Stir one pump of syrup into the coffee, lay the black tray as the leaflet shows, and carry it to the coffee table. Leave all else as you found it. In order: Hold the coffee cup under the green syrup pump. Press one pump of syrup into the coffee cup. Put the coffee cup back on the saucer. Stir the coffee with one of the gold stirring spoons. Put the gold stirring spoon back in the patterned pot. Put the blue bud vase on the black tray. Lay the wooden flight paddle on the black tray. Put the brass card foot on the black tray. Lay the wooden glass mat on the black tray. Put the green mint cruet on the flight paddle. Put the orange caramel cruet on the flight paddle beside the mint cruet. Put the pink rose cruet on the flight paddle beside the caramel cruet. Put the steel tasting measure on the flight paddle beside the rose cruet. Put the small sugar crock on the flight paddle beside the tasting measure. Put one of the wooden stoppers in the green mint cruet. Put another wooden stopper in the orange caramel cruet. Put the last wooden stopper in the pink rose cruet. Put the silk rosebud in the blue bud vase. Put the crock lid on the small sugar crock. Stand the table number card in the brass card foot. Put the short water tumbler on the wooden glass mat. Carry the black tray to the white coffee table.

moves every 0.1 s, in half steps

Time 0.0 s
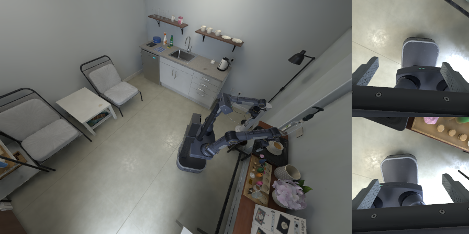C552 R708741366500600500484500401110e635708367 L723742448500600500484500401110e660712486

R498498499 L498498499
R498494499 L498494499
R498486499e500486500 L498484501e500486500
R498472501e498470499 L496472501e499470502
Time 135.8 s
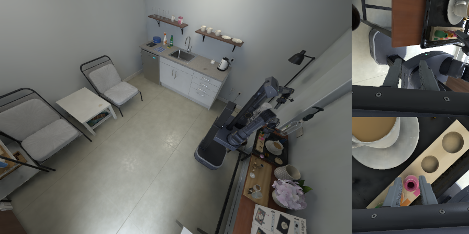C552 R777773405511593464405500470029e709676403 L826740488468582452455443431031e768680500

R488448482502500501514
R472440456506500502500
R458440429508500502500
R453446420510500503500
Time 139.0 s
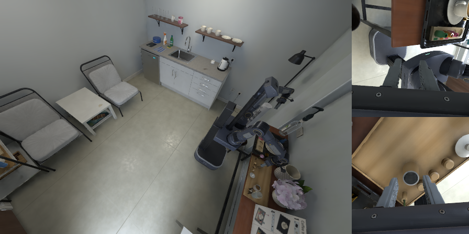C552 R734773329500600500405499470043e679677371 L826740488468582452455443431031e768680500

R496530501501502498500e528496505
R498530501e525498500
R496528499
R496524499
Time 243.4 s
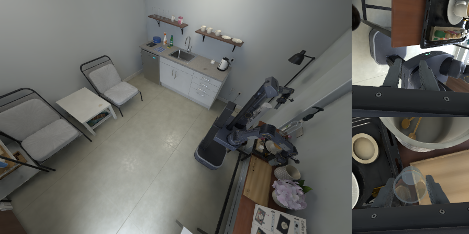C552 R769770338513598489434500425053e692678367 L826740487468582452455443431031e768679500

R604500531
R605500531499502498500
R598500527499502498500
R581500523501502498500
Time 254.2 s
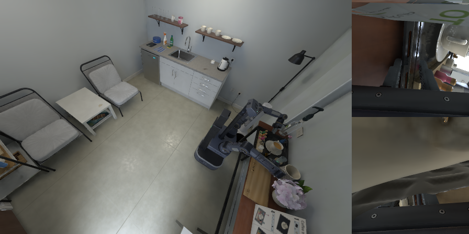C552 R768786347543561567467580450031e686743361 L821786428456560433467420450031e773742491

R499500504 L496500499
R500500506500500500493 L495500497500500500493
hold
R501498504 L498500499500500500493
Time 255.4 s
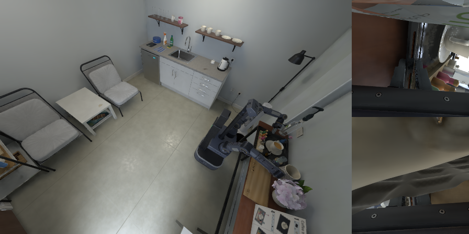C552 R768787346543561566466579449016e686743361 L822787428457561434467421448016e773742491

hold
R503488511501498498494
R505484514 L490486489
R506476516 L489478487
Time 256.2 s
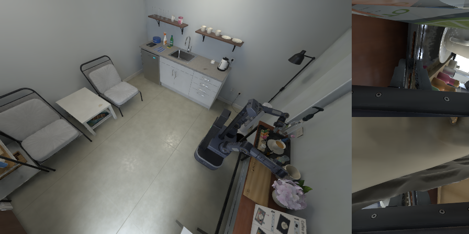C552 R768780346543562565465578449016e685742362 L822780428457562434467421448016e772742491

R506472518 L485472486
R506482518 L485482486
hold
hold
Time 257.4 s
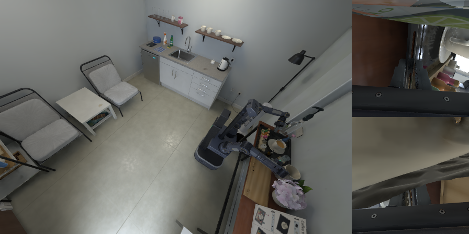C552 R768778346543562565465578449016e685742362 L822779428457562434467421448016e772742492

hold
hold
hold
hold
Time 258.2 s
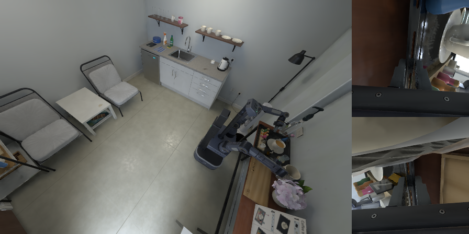C552 R766779348543562566465578449016e683742363 L819779430457562434467421448016e770742493

B467500500
B459500500
B452500500
B445501500
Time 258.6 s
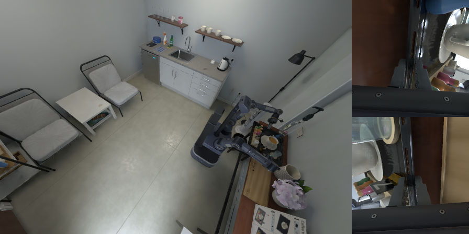C552 R750779358543562566465578449016e669742372 L803779440457562434467421448016e756742502

B439501500
B436500500
B432500500
B429500500
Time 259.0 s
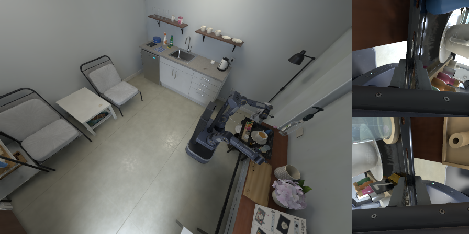C552 R726779374543562566465578449016e647742387 L780779456457562434467421448016e733742517

B429500500
B433500500
B435501500
B439501501
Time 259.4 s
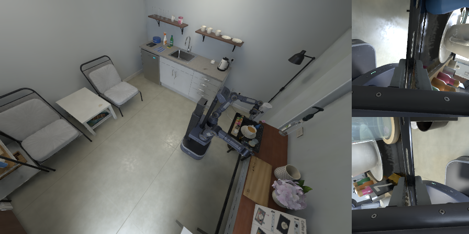C552 R702779390543562566465578449016e622742403 L756779472457562434467421448016e709742533

B443500501
B451500500
B459500500
B467500500
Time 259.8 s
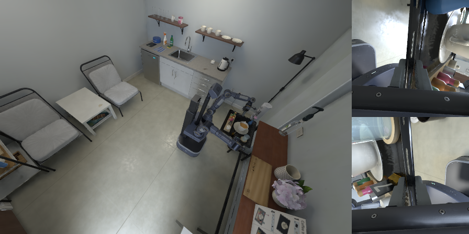C552 R685778401543562566465578448016e604742415 L739779483458561434467421448016e691742545

B475500500
B485500500
hold
hold
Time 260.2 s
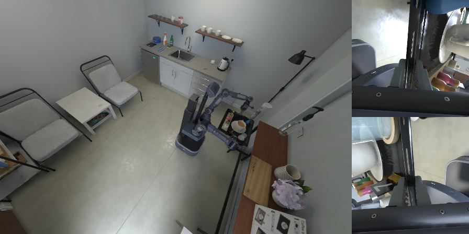C552 R681778404543562566465578448016e598742419 L734779486457561434467421448016e684742549

hold
hold
hold
hold
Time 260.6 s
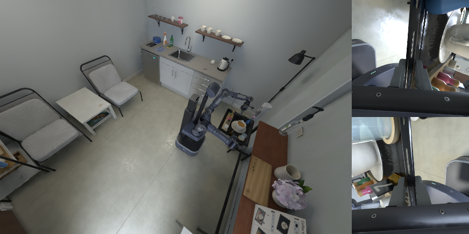C552 R681778404543562566465578448016e598742419 L734778486457561434467421448016e684742549

hold
hold
hold
hold
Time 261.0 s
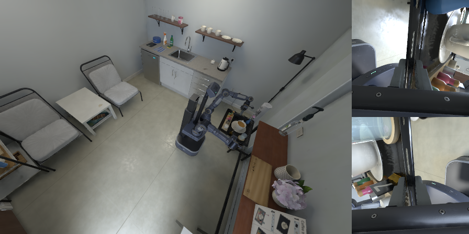C552 R681778404543562566465578448016e598742419 L734779486457561434467421448016e684742549

hold
B500500499
B500500495
B500500490
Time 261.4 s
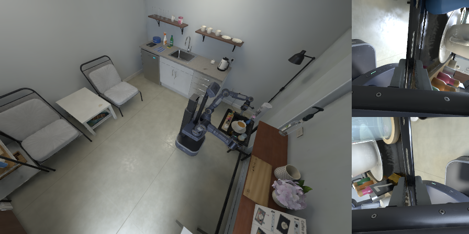C552 R680778404543562565465578449016e597742420 L734779486457561434467421448016e685742549

B500500484
B500500479
B500500473
B500500468
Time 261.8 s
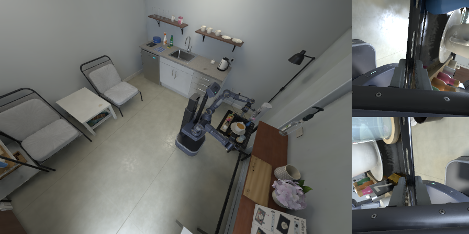C552 R673778399548562562461578451016e592742421 L733779477452561437463421451016e687742545

B500500464
B500500459
B500500453
B500500449
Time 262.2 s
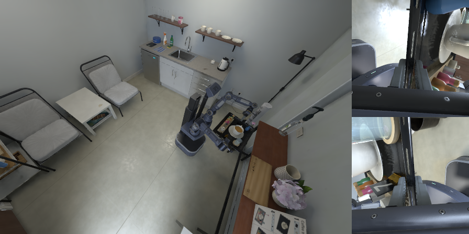C552 R659779393556562555455578457016e582742424 L728779462445561444457421456016e692742536

B500500445
B500500440
B500500437
B500500433
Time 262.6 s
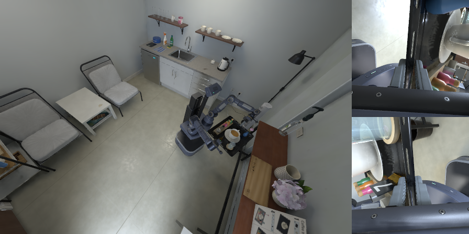C552 R638779387565562544448578466016e569742431 L719779442435561455450421465016e696742522

B500500429
B500500427
B500500423
B500500422
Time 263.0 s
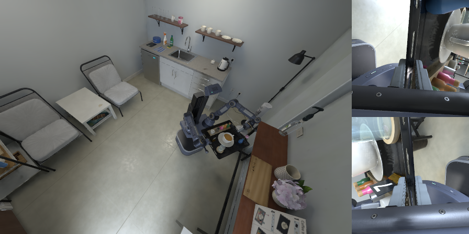C552 R612779384573562529442578478016e554742443 L703779420427561470443421476016e698742503

B500500418
B500500415
B500500417
B500500415
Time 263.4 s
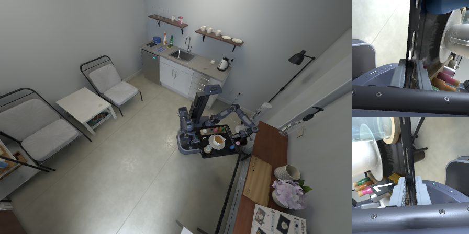C552 R582778389578562510438578493016e541742459 L679779401422561489439421491016e696742483

B500500412
L479490503499502504500 B500500413
L481490503 B500500412
B500500412
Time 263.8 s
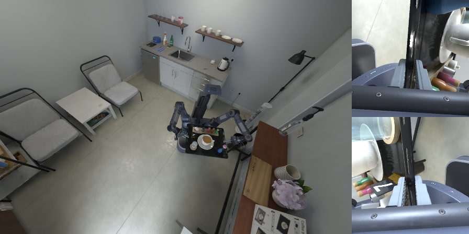C552 R553779401578562489439578509016e532742480 L650779388422561510439421507016e688742463

B500500412
B500500414
R520488501497498495500 B500500417
B500500419
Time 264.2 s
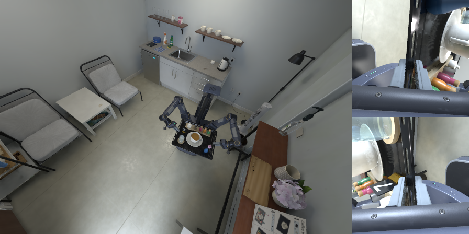C552 R530779420573562470443579525016e529742502 L620779383427561530443421522016e675742445

B500500418
B500500420
R518488494 B500500423
B500500426
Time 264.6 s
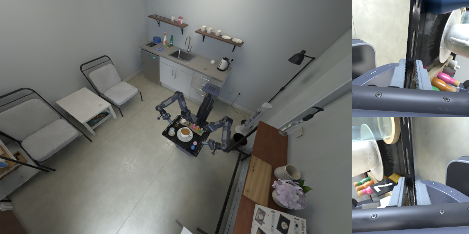C552 R512778442564562454451579537016e531742522 L591779385436561546450421535016e659742433

B500500430
L488488515 B500500434
B500500436
B500500442
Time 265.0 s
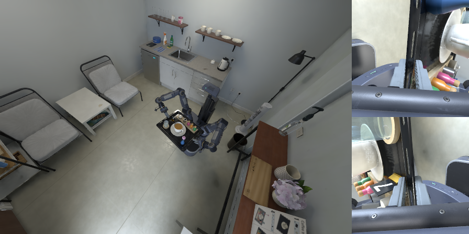C552 R502778464553562442459579546016e537742538 L569779392446562557457421544016e644742425

B500500445
B500500449
B500500455
B500500459
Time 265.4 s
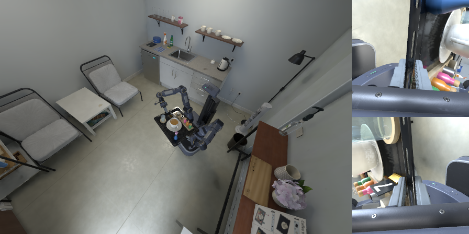C552 R498778479545562435465579551016e543742550 L554779399454562564464421550016e632742422

B500500464
B500500470
B500500475
B500500479
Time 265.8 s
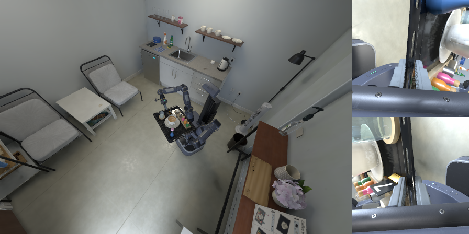C552 R496778491538562431471579554016e548742557 L544779405461561569469421553016e624742420

B500500485
B500500491
hold
hold
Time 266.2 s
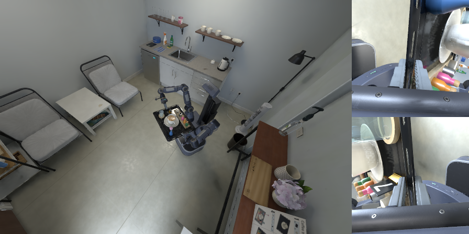C552 R496778494537562430472579555016e549742559 L542779407463561569470421554016e621742420

hold
R502498501500500500500 L502498501500500500500
hold
hold
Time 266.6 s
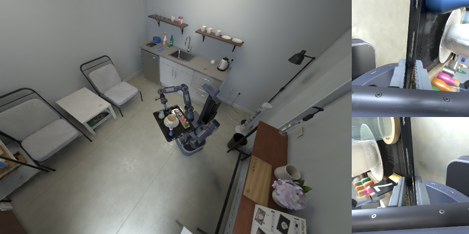C552 R496780493537562430472579555016e549742559 L542780407463561570470421554016e621742420

R503488503 L503490503
hold
hold
hold
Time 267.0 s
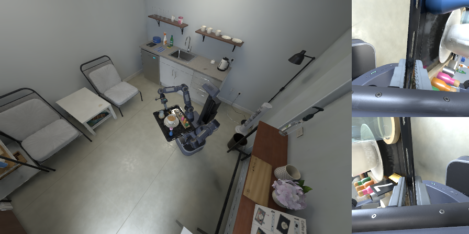C552 R496779494537562430472579555016e549742559 L542779407463561570470421554016e621742420

R505490497 L500488506
R508486494 L500486508
L499488510
hold
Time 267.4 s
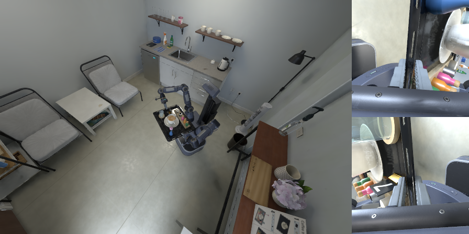C552 R496778494537562431472578555016e549742559 L542779407463562569470421554016e622742420

R506492493 L497492510
hold
hold
hold
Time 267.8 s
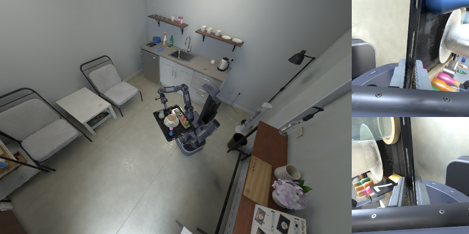C552 R496779494537562431472578555016e549742559 L542778407463562569470422554016e622742420

hold
hold
B501500499
B503500498
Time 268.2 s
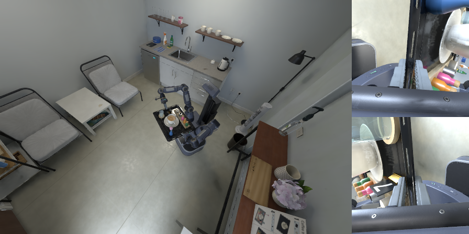C552 R496778494536562431472578555016e549742559 L542778407463562569470422554016e621742420

B506500497
B510500496
B514500494
B518500492
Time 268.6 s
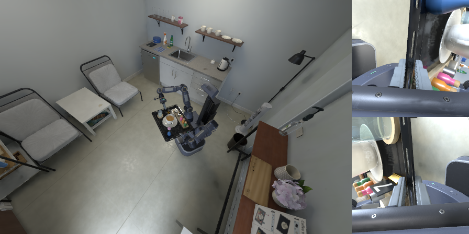C552 R491779493535562430473578556016e546742558 L536778406464562570471422555016e617742418

B522500490
B525500489
B528500488
B532500486
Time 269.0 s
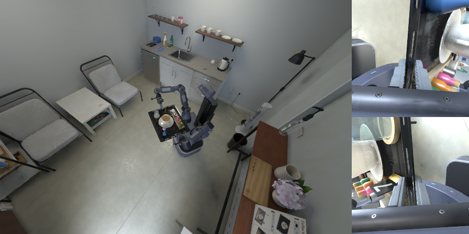C552 R481779492533562429475578557016e539742555 L523778403466562571472422555016e604742413

B535500484
B539500483
B542500482
B544500480
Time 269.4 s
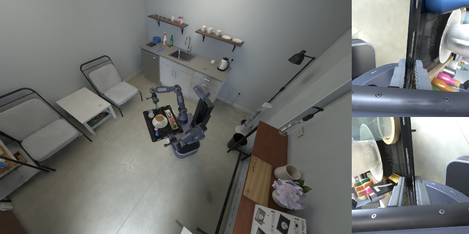C552 R466778491529562427478578558016e527742551 L502778401470562572475422557016e586742407

B548500478
B550499478
B554499476
B555499476
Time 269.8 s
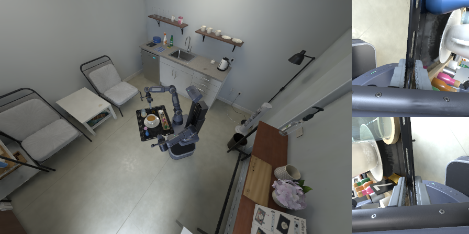C552 R445779492524562425482578560016e511742547 L475779399475562574479422558016e560742399

B558500474
B560500473
B564499471
B564499472
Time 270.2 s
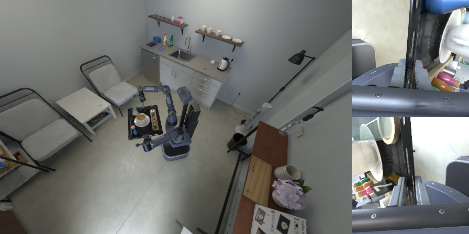C552 R421779494518562424487578561016e492742544 L444779399481562576484421560016e528742392

B568499471
B570499469
B571499468
B572499468
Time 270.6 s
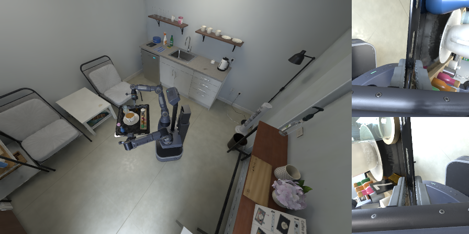C552 R394779499511562422493578562016e469742542 L408779402488562578490422561016e492742387

B574498468
B575498467
B574499467
B576499466
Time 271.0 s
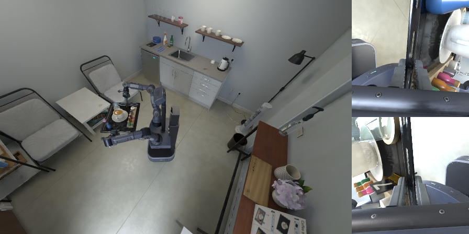C552 R366778507503562422499578562016e445742542 L370778409496562578496422562016e452742386

B577498466
B576498466
B576499466
B576499466
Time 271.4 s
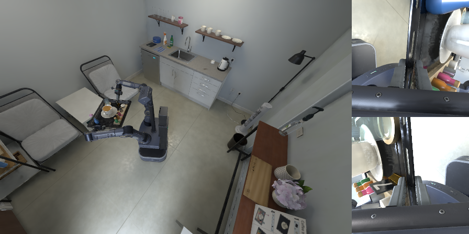C552 R338778518495562422505578562016e420742545 L332778420504562578502422562016e412742389

B578498466
B577498466
B576499466
B575499466
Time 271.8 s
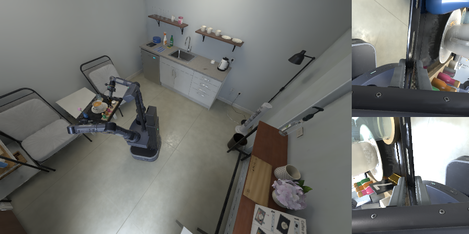C552 R310778532487562423512578561016e395742550 L294778435512562578509422561016e371742396

B574499467
B574498468
B572498469
B573499468
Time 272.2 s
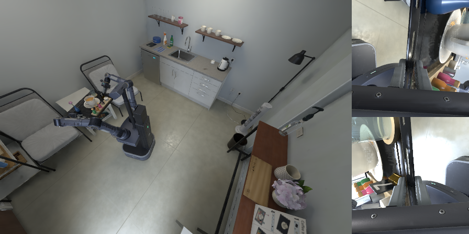C552 R286778548479562424517578560016e373742558 L261778453519562576515422560016e333742407

B570499468
B569499469
B567499470
B565499471
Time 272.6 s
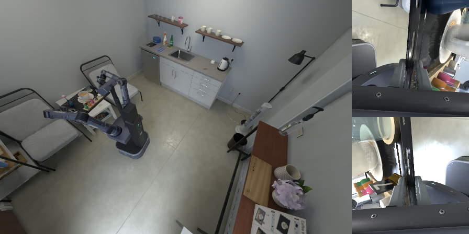C552 R265778564472562427523578558016e352742567 L232778472526562574520422559016e299742420

B563499472
B559499474
B558500475
B554500476
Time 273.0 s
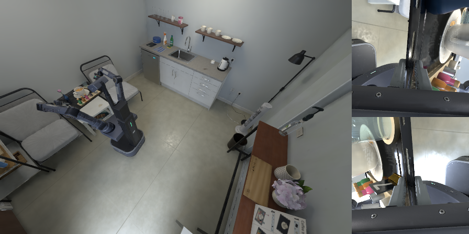C552 R248779580467562429527578556016e335742576 L208778491532562572525422557016e270742434

B552499477
B549499478
B546500479
B544500481
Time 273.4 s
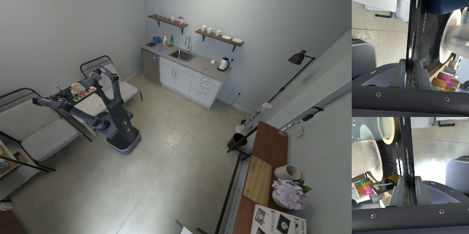C552 R236779594462562431531578554016e321742585 L189778508537562569528422555016e247742448

B541500482
B538500483
B533500485
B530500487
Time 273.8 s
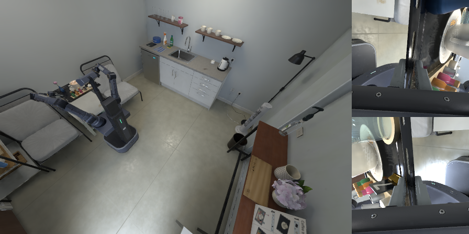C552 R227779605459562433533578552016e311742592 L176778521540562568531422554016e230742459

B527500488
B523500490
B520500491
B516500493
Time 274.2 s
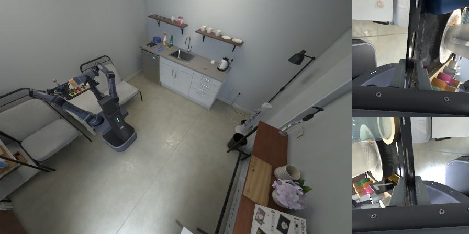C552 R221779613457562434535578551016e305742597 L168778530542562566532422553016e220742466

B512500495
B509500496
hold
hold
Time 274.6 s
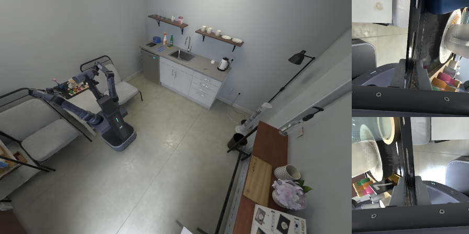C552 R219779615457562435535578551016e303742599 L166779533543562566533422553016e216742469

hold
hold
hold
hold
